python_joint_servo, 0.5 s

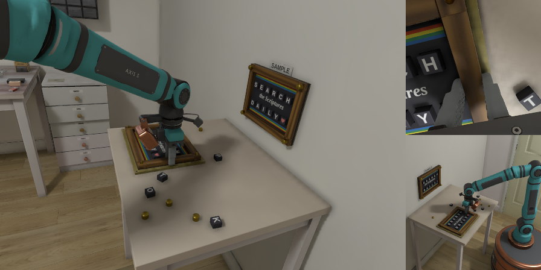R joints -44 0 116 0 63 -147, 465 394 806, 0 0 -100, 20 -98 0, 24. Camera 390 -291 1246, 22 87 -45, 97 -20 9
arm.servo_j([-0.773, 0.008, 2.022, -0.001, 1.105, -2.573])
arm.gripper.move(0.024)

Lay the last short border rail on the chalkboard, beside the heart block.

arm.servo_j([-0.772, 0.007, 2.021, 0.000, 1.108, -2.574])
arm.gripper.move(0.034)
